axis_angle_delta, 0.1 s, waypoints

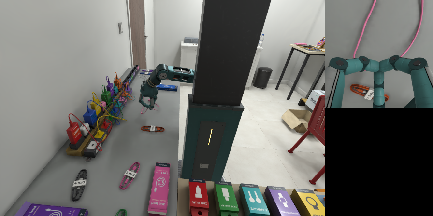R 23 331 54, 6 2 -100, -4 -100 -2, 0, tips 0 -7 138, 7 4 138, -8 5 138. Base. Camera -819 175 580, 85 8 -53, 10 -99 1

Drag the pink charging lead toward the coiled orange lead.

position: -4.6 0.2 -4.1; rotation: -0.16 0.39 0.91 8.1; thumb: 0.0 0.9 -0.7; index: -1.3 -0.8 -1.0; middle: 1.2 -0.8 -1.0
base: -0.1 0.0 0.0
